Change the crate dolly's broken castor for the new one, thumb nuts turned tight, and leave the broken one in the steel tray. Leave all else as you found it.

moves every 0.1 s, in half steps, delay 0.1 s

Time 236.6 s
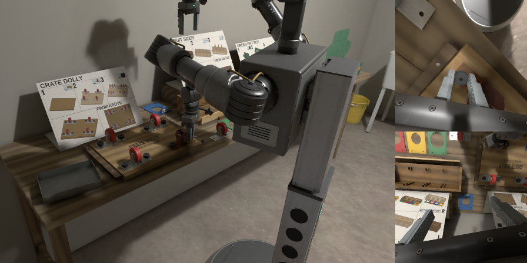C528 R492574624500600500447500415110e549515598 L497679561500600500467500406026e471571519

L500500500500368500500
L500500500500366500500
L500500500500364500500
L500500500500364500500
L500500500500366500500
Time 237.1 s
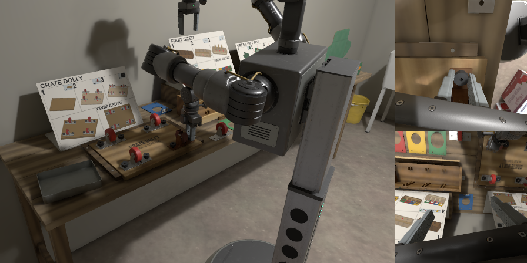C528 R492574624500600500447500415110e549515598 L497679561500600500558500419026e468579516

L500500500500366500500
L500500500500366500500e496516495
L500500500500364500500e498506496
L500500500500364500500e501492502
L500500500500364500500
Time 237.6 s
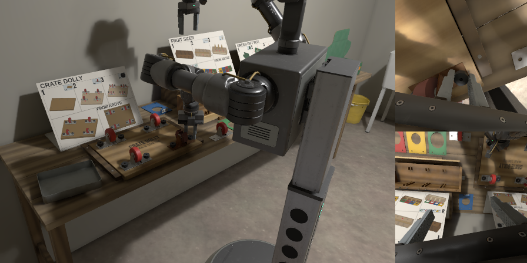C528 R492574624500600500447500415110e549515598 L497679561500600500599500515026e466585515

L500500500500366500500e500498500
L500500500500364500500e500500500
L500500500500366500500e501492502
L500500500500366500500e500496500
L500500500500366500500e499496503
